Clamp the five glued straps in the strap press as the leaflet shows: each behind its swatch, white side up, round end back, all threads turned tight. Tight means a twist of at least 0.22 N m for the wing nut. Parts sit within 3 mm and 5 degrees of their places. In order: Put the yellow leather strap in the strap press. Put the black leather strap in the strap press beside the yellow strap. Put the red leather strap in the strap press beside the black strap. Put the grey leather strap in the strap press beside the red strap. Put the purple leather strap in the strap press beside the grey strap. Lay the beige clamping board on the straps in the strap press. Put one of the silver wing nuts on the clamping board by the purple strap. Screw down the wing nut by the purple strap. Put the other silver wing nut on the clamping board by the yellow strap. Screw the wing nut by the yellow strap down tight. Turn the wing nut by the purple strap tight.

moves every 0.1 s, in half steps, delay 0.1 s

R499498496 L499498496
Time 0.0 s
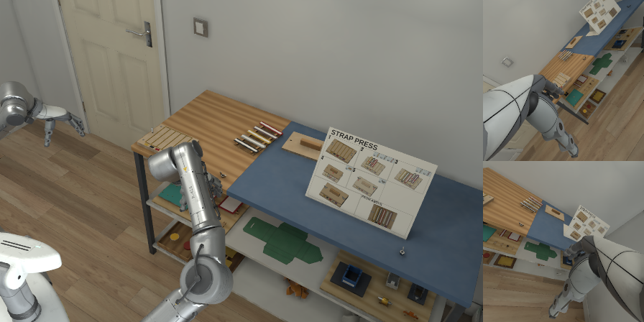C540 R472744484500600500579500561103t509490633i525612635m507613635r489613631e484718391 L351740552500600500421500439104t509510633i525388635m507387635r489387631e275751509

R499494496 L499494496
R499482498e499486504 L499482496e500484500
R499466498e499470504 L501466498e500466500
R499454496e499458502 L501452496e502454501
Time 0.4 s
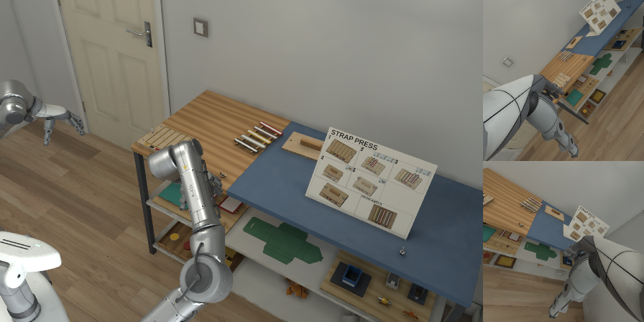C540 R472740484500600500579500561103t509490633i525612635m507613635r489613631e484715391 L351737552500600500421500439104t509510633i525388635m507387635r489387631e275747509

R499446496e495454504 L499444496e507452502
R499448496e497456503 L499448496e505454503
R499452496e499458504 L499454498e502456501
R501458498e501460504 L499456498e500456500
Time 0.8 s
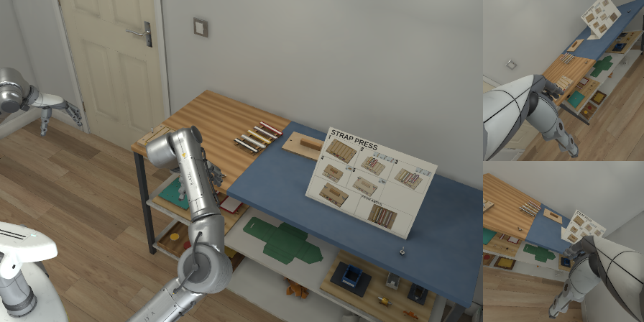C540 R472730484500600500579500561103t509490633i525612635m507613635r489613631e483705391 L351726552500600500421500439104t509510633i525388635m507387635r489387631e275738509

R501456498e499458504 L501454496e500456500
R499458496e499460502 L501456496e500456500
R499456496e499460502 L499456496e500458500
R499458496e499460504 L499458496e500458500
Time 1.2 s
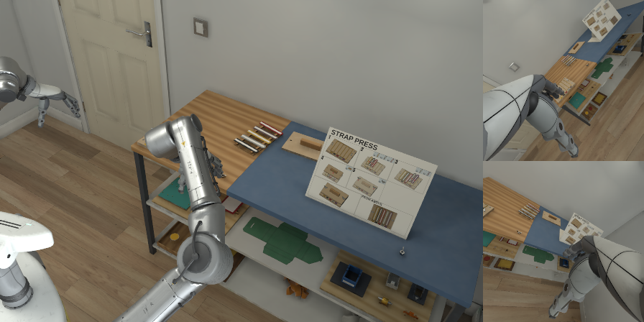C540 R472721484500600500579500561103t509490633i525612635m507613635r489613631e483696391 L351717552500600500421500439104t509510633i525388635m507387635r489387631e275729509

R499462496e503462503 L499462496e498460499
R499476496e505472503 L501474496e495470497
hold
L499496498
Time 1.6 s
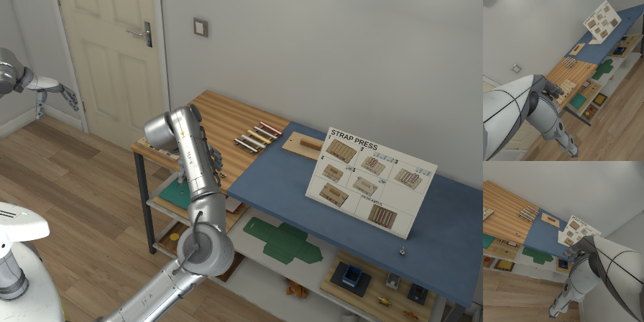C540 R472716484500600500579500561103t509490633i525612635m507613635r489613631e484690391 L351712551500600500421500439104t509510633i525388635m507387635r489387631e275723509

R501496498
hold
hold
hold
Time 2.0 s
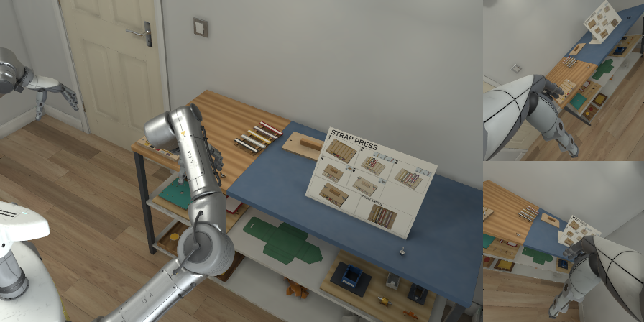C540 R472716484500600500579500561103t509490633i525612635m507613635r489613631e484690391 L351712552500600500421500439104t509510633i525388635m507387635r489387631e275723509

R499498496 Lr500504501
Lr499525499
Li501500500r499561478
Lr500562450
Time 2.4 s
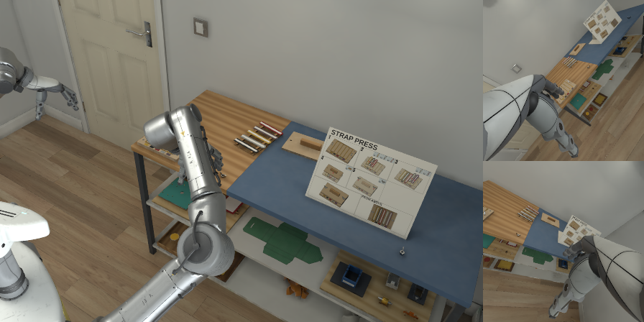C540 R472716484500600500579500561103t509490633i525612635m507613635r489613631e484690391 L351712552500600500421500439104t509510633i525388635m507387635r487421628e275723509

Lr502536445
hold
hold
Lr500500496
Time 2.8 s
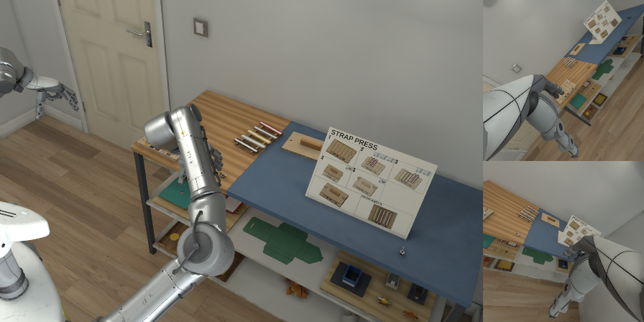C540 R472716484500600500579500561103t509490633i525612635m507613635r489613631e484690391 L351712552500600500421500439104t509510633i526388635m507387635r489457573e275723509

hold
B504499500
B510497501
B516495502
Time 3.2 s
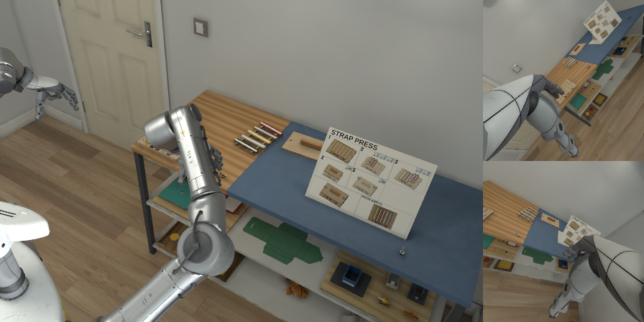C540 R473715485500600500579500562103t509490633i525612635m507613635r489613631e486690391 L352712552500600500421500439104t509510633i526388635m507387635r489457571e276723509

B522493502
B528491502
B534489502
B539488503
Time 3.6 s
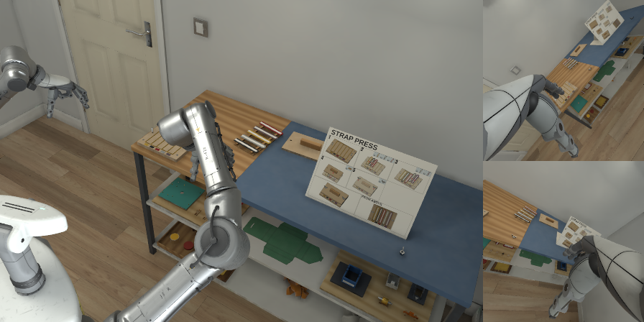C540 R484716490500600500578500562103t509490633i525612635m507613635r489613631e497690396 L362712556500600500421500438104t509510633i526388635m507387635r489457571e287722513

B544486504
B548485504
B552484504
B556483504
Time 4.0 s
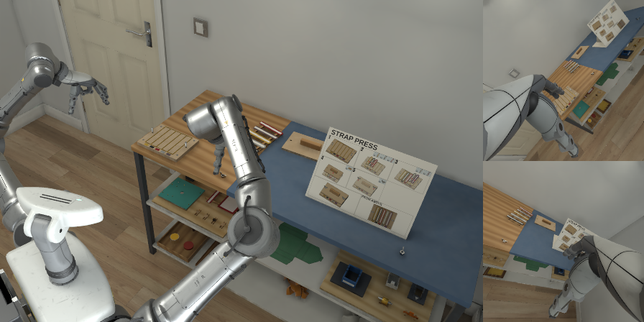C540 R503716499500600500578500563103t509490633i525612635m507613635r489613631e516690405 L380712564500600500422500437104t509510633i526388635m507387635r489457571e305723520

B559482505
B561481505
B563480505
B564480505
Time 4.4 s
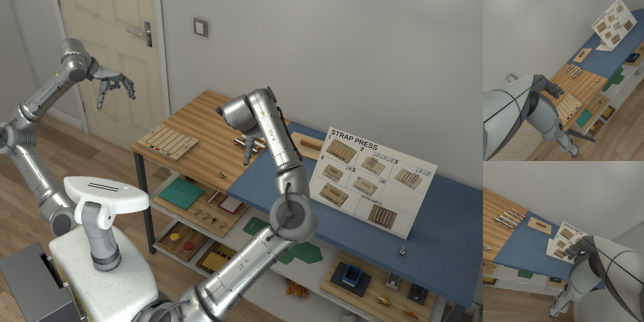C540 R526716510500600500577500564103t509490633i525612635m507613635r489613631e541690417 L402712574500600500423500436104t509510633i526388635m507387635r489457571e328723528

B564480505
B563480504
B563481505
B562481505
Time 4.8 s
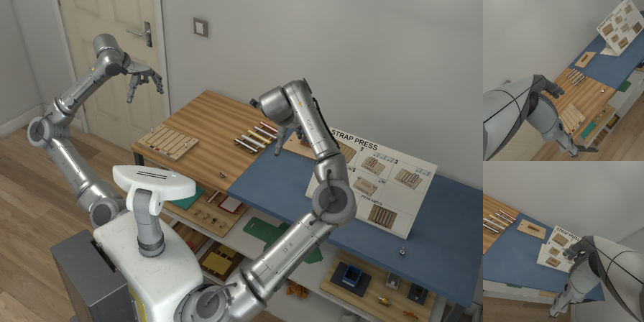C540 R551716522500600500576500565103t509490633i525612635m507613635r489613631e567690430 L426712584500600500424500435104t509510633i526388635m507387635r489457571e352723538

B559482505
B557482504
B554483504
B550485504
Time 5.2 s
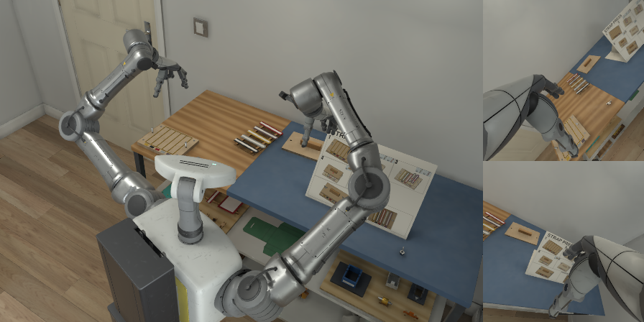C540 R573716534500600500575500566103t509490633i525612635m507613635r489613631e590690441 L447712594500600500425500434104t509510633i526388635m507387635r489457571e374723547

B545486504
B540487503
B535489503
B530491502
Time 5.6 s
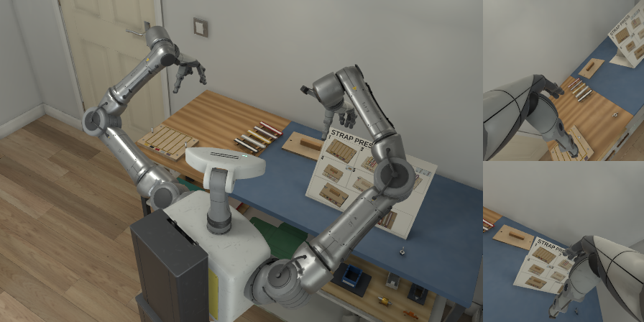C540 R588716543500600500574500567103t509490633i525612635m507613635r489613631e606690450 L462712601500600500426500433104t509510633i526388635m507387635r489457571e389723553

L499498496 B524493502
B518494501
B512496501
hold
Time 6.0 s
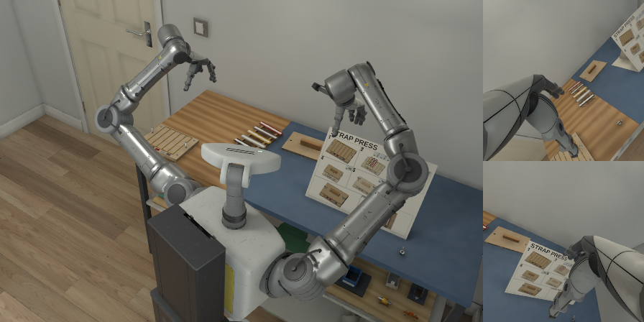C540 R596716547500600500574500567103t509490633i525612635m507613635r489613631e614690454 L469712605500600500426500433104t509510633i526388635m507387635r489457571e396723556

hold
hold
hold
hold
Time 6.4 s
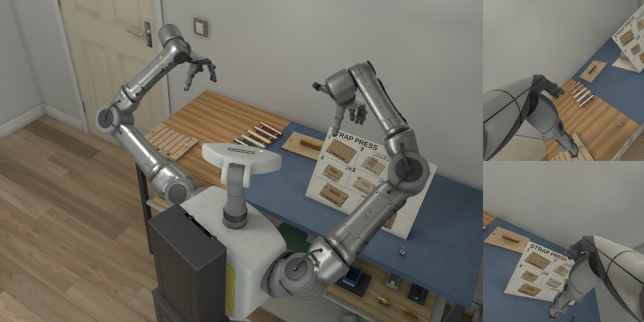C540 R595716546500600500574500567103t509490633i525612635m507613635r489613631e614690454 L469712605500600500426500433104t509510633i526388635m507387635r489457571e396723556

hold
hold
Le496492493
hold
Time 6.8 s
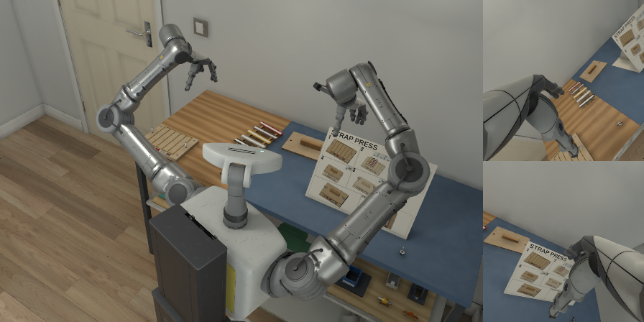C540 R596716547500600500574500567103t509490633i525612635m507613635r489613631e614690454 L469712605500600500426500433104t509510633i526388635m507387635r489457571e396722556

Le494488489
hold
R499498496
hold
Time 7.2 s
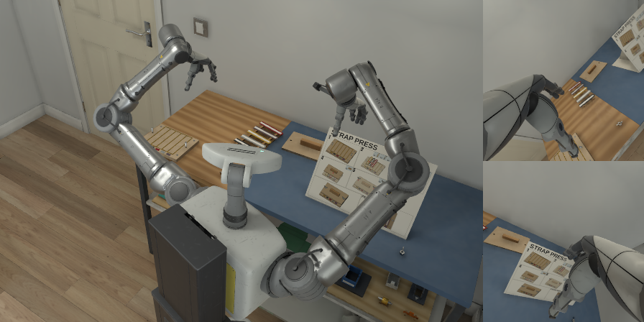C540 R595716547500600500574500567103t509490633i525612635m507613635r489613631e614690454 L469712605500600500426500433104t509510633i526388635m507387635r489457571e395721554

hold
R504498469 L516518509t501495501i500503501m500503500
R507498437500502500500 L538542523t501492501i500507501m500506500e508506510
R513498407 L560564534502498500500t502490500i500510500m500509500e517512521
R513500389500504500500 L574578541t502490500i500510499m500510500e521510524
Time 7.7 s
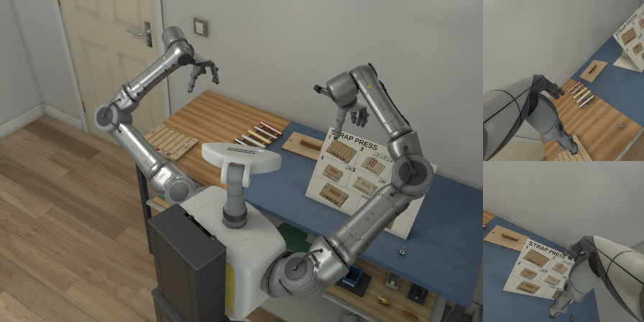C540 R596716539500600500575500567103t509490633i525612635m507613635r489613631e619690445 L474718609500600500426500433094t510503634i526394636m506392635r489457571e397722556

R513498379 L579586547502496498500t502490500i500509499m500511500e523500522
R513498377498504502500 L578588549t502490500i500509500m500511500e527490521
R513498379 L578590551t502490500i500510500m500511500
R510498385498504500500 L580590550503496497500t502490500i500510500m500510500
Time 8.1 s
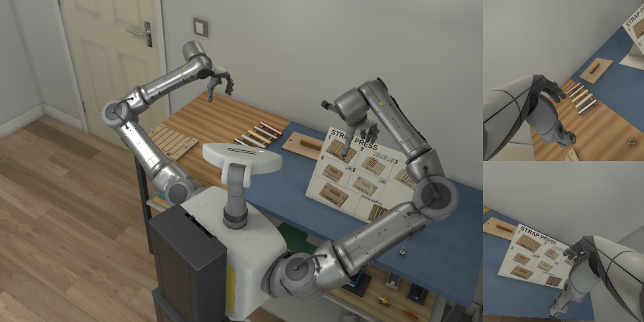C540 R599716514500600501576499565103t509490633i525612635m507613635r489613631e626690424 L491736619500600499427500431068t512491634i526406635m506406635r489457571e403720561

R508498404 L580590550t502490500i500510500m500510500
R507498429 L580590550t502491500i500511500m500511500
R504500460 L579590553503498497500t501491500i500511500m500511500e573456527
L580590550503496497500t500499500i500501500m500501500e589448526
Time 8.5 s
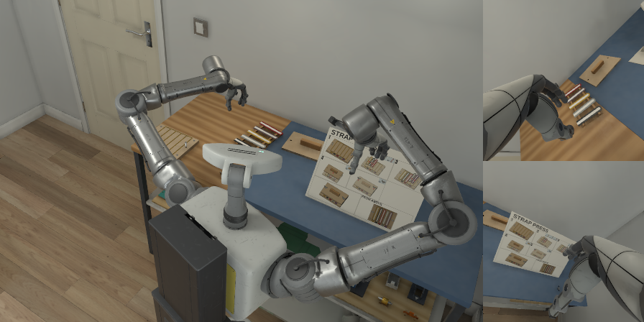C540 R601716497501600501577499564103t509490633i525612635m507613635r489613631e628692411 L507756630500600500428500430042t514479634i526420635m506420635r489457571e416712567

L580590550t501487498i499506499m500506498r500500498e607444524
L578592551503496497500t500501500i500502500m500503500r501500500e620456526
L574592550t500498500i500504500
L571594546503496497500t500494499i500503500m500503500r500499500
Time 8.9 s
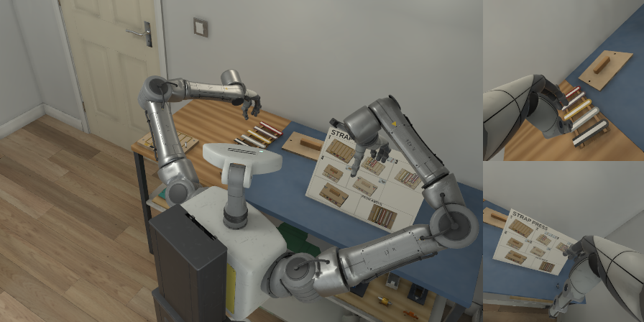C540 R601716496500600500577499564103t509490633i525612635m507613635r489613631e628692412 L524775642500600500430500428030t515472633i525426635m506426635r489457571e440703572

R499498496 L564598542t502479495i499509498m500509497r500500497
L556600533t500501501i500499500m501500500r500500501e612530525
L537584521503498497500e597518512
L516546509m500495502r500500502e562506503
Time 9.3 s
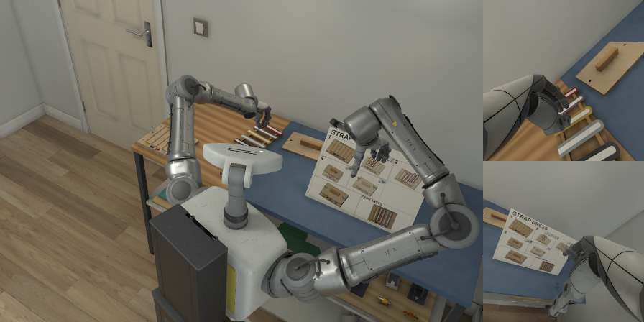C540 R601716496500600500577499564103t509490633i525612635m507613635r489613631e628691412 L536797650501600500431501428019t516465633i525429634m507429634r490457570e462707577

L502512500e527500500
Le510502500
hold
L502498498502500500500
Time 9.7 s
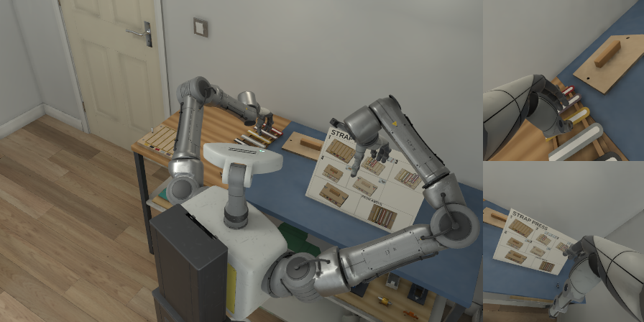C540 R601716496500600500577499564103t509490633i525612635m507613635r489613631e628692412 L537800651502600501432502427030t515472634i525426635m507426635r490456572e464707577

hold
hold
hold
hold
R499498496 L499496496
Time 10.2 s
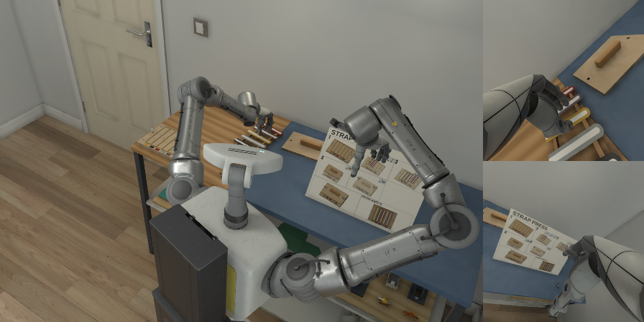C540 R601716496500600500577500564103t509490633i525612635m507613635r489613631e628692412 L538800651502600502432503427030t515472634i525426635m507426635r490456572e465706577

R499498494 L499494494
hold
R499498494
hold
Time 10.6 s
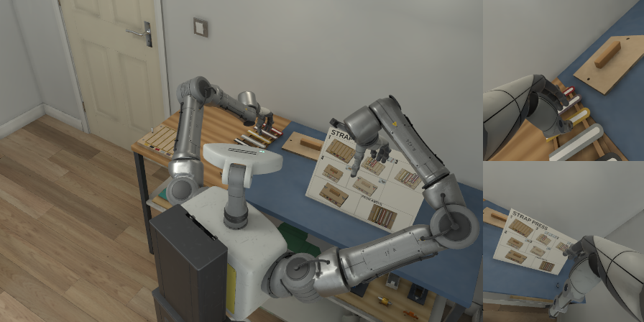C540 R601716496500600500577500564103t509490633i525612635m507613635r489613631e628692411 L537800651502600502432503427030t515472634i525426635m507426635r490456572e464706576

hold
R502498500498502502500e498494500 L499508494
R502500500e496490499 L499510494e505508505
hold
hold
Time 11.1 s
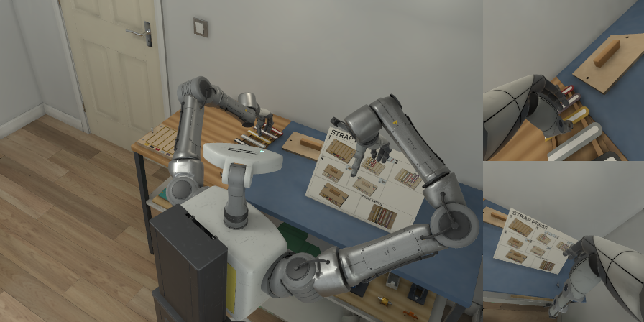C540 R601716496499600499578501563103t509490633i525612635m507613635r489613631e627690411 L537801650502600502432503427030t515472634i525426635m507426635r490456572e464707577

hold
L499452496
L499416496
L499432494
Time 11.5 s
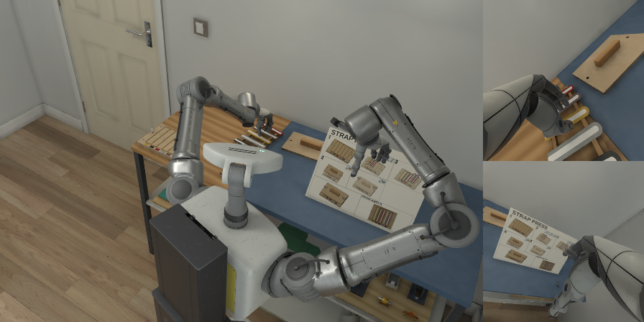C540 R601716496499600499578501563103t509490633i525612635m507613635r489613631e627690411 L537796651502600502432503427030t515472634i525426635m507426635r490456572e461704576

L499472494
hold
hold
hold
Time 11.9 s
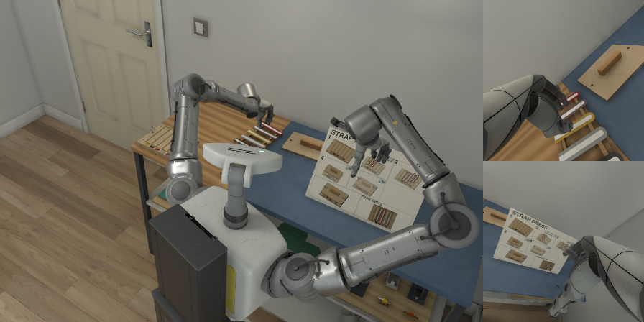C540 R601716496499600499578501563103t509490633i525612635m507613635r489613631e627690411 L537790650502600502432503427030t515472634i525426635m507426635r490456572e460703575

hold
hold
L496492499
L487484507504498499500
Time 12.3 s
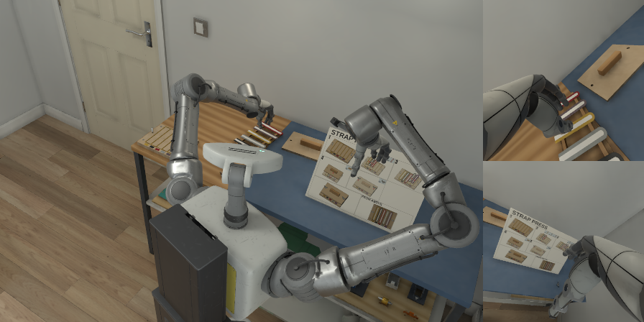C540 R601716496499600499578501563103t509490633i525612635m507613635r489613631e627690411 L537790650502600502432503427030t515472634i525426635m507426635r490456572e460703575

R500498498 L478472513506496501500
L469462517507496503500e488488492
L458452523509496502500e483484489
L447444528511494502500e477480487
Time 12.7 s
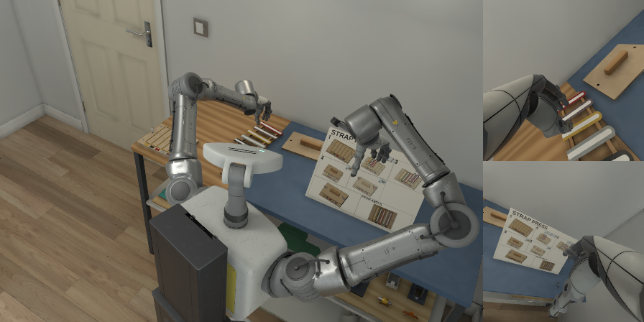C540 R601716496499600499578501563103t509490633i525612635m507613635r489613631e627690411 L532784654501600506433505426030t515472634i525426635m507426635r490456572e456700574

L437436530511492502500e470478484
L429432531513490501500e466478483
L419428534513490501500e461480482
L409428532511488502500e455482481
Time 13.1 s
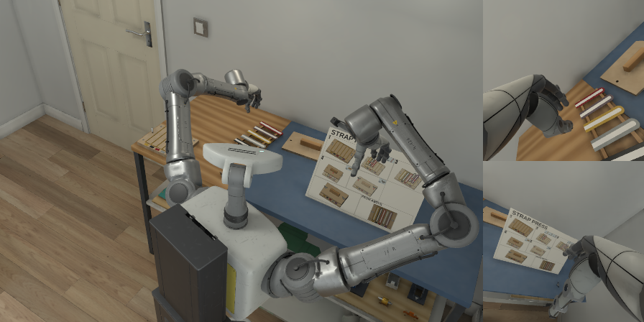C540 R601716496499600499578501563103t509490633i525612635m507613635r489613631e627690411 L518771662500599514438511423030t515472634i525426635m507426635r490456572e447695569

L402432529511486502500e451484480
L397438526511486502500e448488478
L392444521508486500500e446494477
L391454517506486499500e444502479
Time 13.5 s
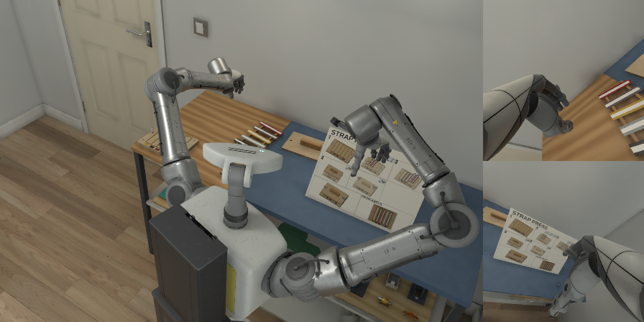C540 R601716496499600499578501563103t509490633i525612635m507613635r489613631e627690411 L497757669498598522445517418030t515472634i525426635m507426635r490456572e434693564

L392466513504486499500e443510481
L398482509502488500500e446516485
L403496504500488498500
L414510500497490497500
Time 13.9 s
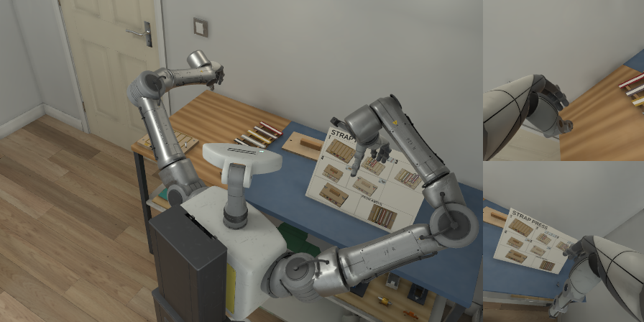C540 R601716496499600499578501563103t509490633i525612635m507613635r489613631e627690411 L475752672498597524453520414030t515472634i525426635m507426635r490456572e421697561

L428524497495494497500e454538497
L444536496493496497500e456550505
L462546496491498496500e463554510
L480550494491500496500e472554514
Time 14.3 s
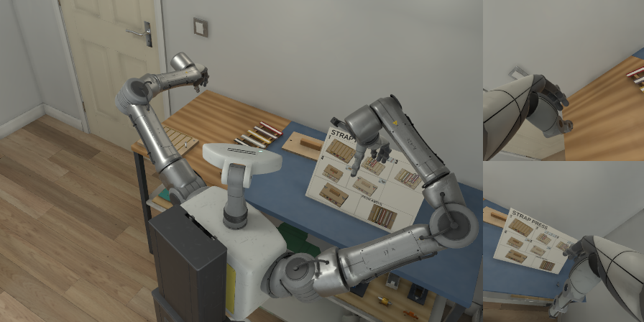C540 R601716496499600500578501563103t509490633i525612635m507613635r489613631e628690411 L462758672501598520458518411030t515472634i525426635m507426635r490456572e412705560

L498554490491504496500e477558519
L514556489489508498500e488556523
L529554490489510498500e498554529
L539552490492510500500
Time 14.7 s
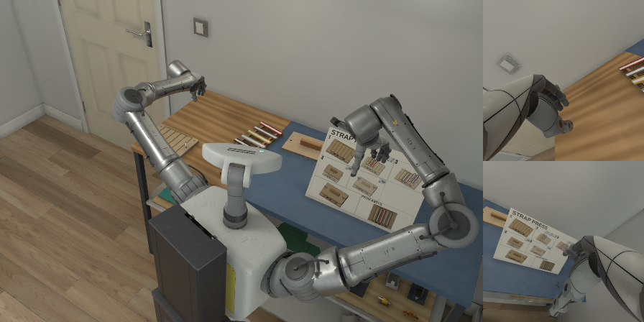C540 R601716496499600500578501563103t509490633i525612635m507613635r489613631e628690411 L462771671504599512455513412030t515472634i525426635m507426635r490456572e409715564

L553544491492512500500
L555538488492514500500e519540531
L561530487494516499500e523532530
L563522487496516501500e526522527
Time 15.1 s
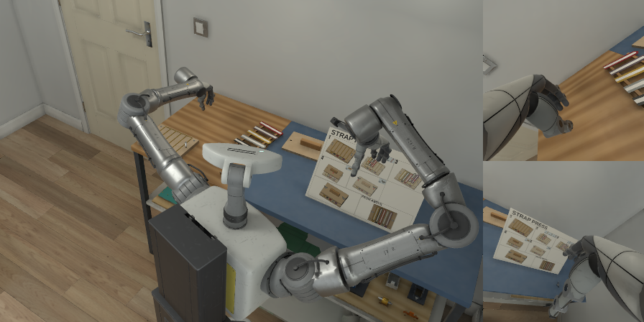C540 R601716496499600499578501563103t509490633i525612635m507613635r489613631e627690411 L473780669506600506447508416030t515472634i525426635m507426635r490456572e412723570

L558520486497514503500e529520529
L556512486498514502500e528514525
L552510487498512502500e527514523
L548504488498510502500e527510521
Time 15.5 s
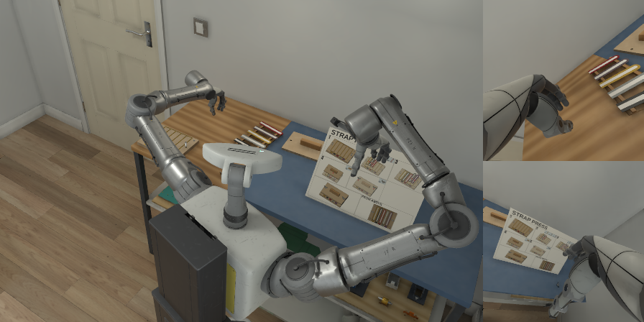C540 R601716496499600499578501563103t509490633i525612635m507613635r489613631e627690411 L485785667504600503438505422030t515472634i525426635m507426635r490456572e417725574

L541502489498510502500e524508517
L533500491500508502500e519508514
L523500491500506502500e517502511
L515496493500504502500e512502508
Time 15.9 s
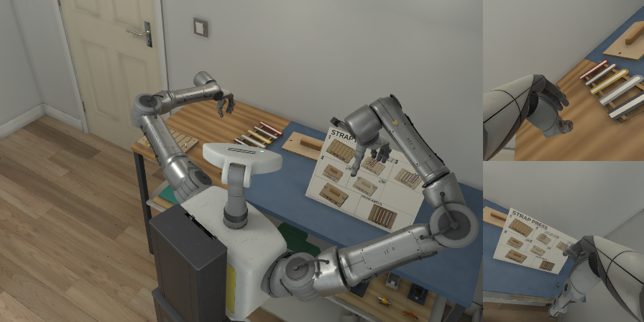C540 R601716496499600499578501563103t509490633i525612635m507613635r489613631e627690411 L494786665502600502433503426030t515472634i525426635m507426635r490456572e421726577

L509496494
hold
hold
L500496498
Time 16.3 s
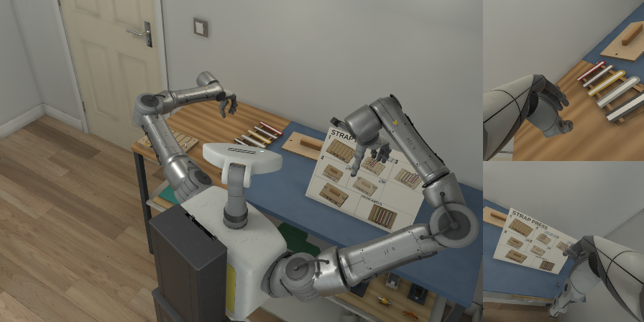C540 R601716496499600499578501563103t509490633i525612635m507613635r489613631e627690411 L495786664502600502432502427030t515472634i525426635m507426635r490456572e421726577

hold
L511498494
L536502486
L565504478
L590508471
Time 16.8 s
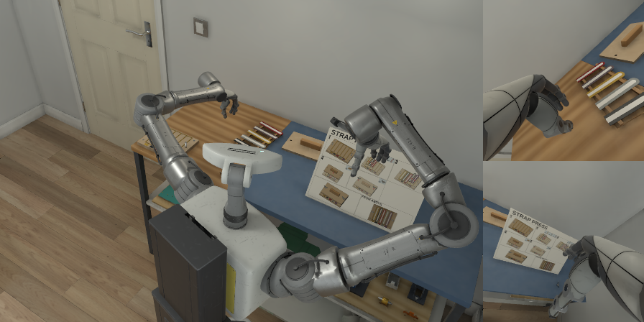C540 R601716496499600499578501563103t509490633i525612635m507613635r489613631e627690411 L500786663502600502432502427030t515472634i525426635m507426635r490456572e424728579

L607514463
L613520462
L613528462
L603540466502502498500e561534528
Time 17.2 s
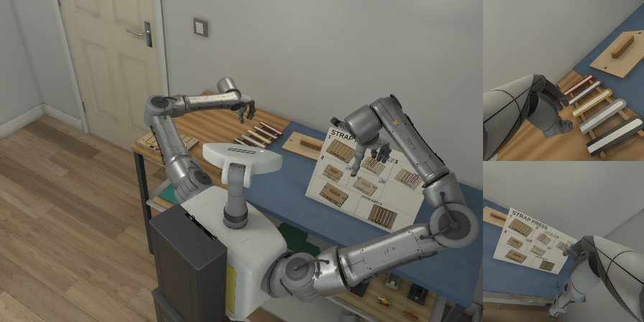C540 R601716496499600499578501563103t509490633i525612635m507613635r489613631e627690411 L522790656501600501432502427030t515472634i525426635m507426635r490456572e434734585

L584550470e558532524
L553554479
L526544488
L509524494
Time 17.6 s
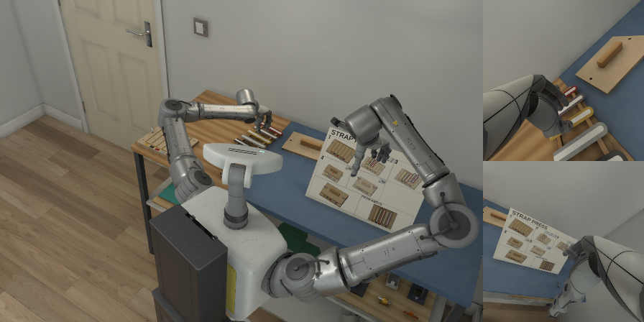C540 R601716496499600499578501563103t509490633i525612635m507613635r489613631e627690411 L538801651502600502431503427030t515472634i525426635m507426635r490456572e442740588

hold
hold
hold
hold
hold
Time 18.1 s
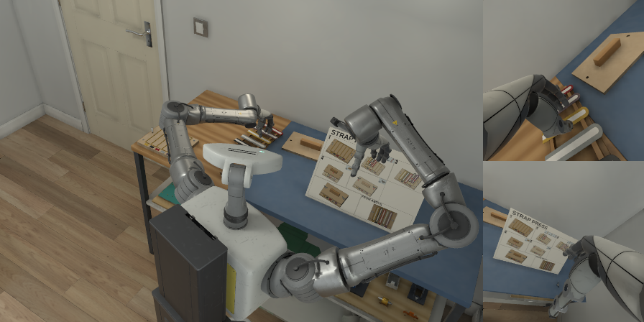C540 R601716496499600499578501563103t509490633i525612635m507613635r489613631e627690411 L538803651502600502431503427030t515472634i525426635m507426635r490456572e442740588

hold
L500496500
hold
L500498498
hold
